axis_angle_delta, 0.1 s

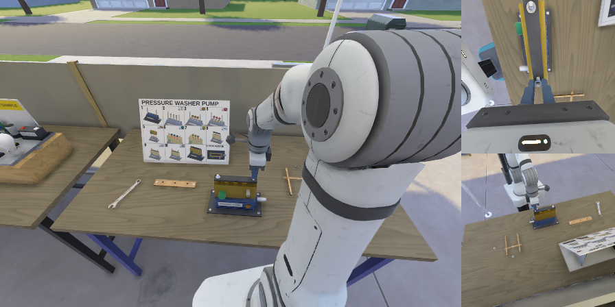R 426 -30 202, 0 0 -100, 97 -26 0, 14. Base. Camera 5 135 703, 73 -13 -67, -18 -98 0

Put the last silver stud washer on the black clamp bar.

position: 0.0 0.0 -1.0; rotation: 0.88 -0.33 -0.34 0.1; gripper: 1.0
base: 0.0 0.0 0.0
